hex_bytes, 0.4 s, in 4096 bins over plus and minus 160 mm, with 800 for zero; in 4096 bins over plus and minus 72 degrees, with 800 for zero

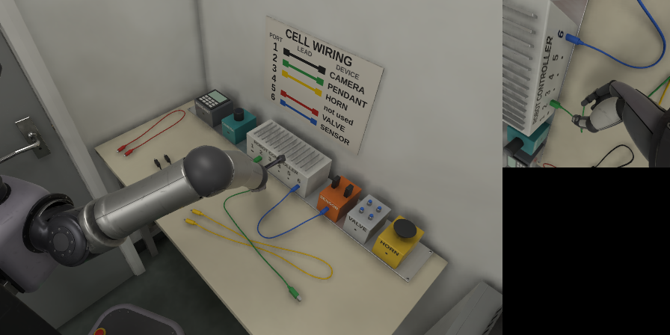R 11 795 742, -14 26 95, 20 95 -23, 12, tips 12 22 104, 13 57 105, 6 37 62, -8 34 55. Base. Camera 905, 0 72 69, 100 1 0

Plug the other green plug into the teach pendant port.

80788341B71F7FE76EDC6800800800800800800800800800800800800800800800
